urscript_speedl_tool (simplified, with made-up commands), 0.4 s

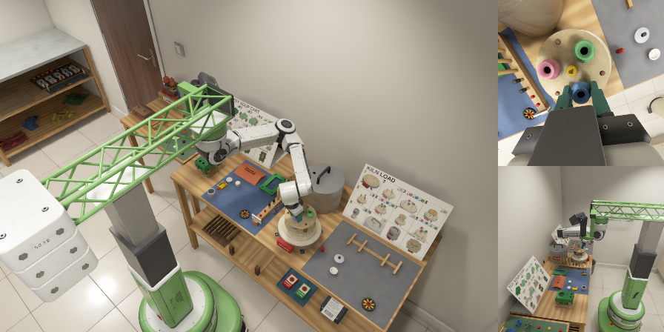R 167 1324 987, 21 97 14, 54 0 -84, 37. Base. Camera 2305, -3 71 71, 100 4 0

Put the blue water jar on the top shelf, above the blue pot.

speedl(in_tool([-0.003, -0.002, 0.020, 0.00, 0.00, 0.00]), a=5)
rq_move(171)
set_base([0.000, 0.000, 0.000])
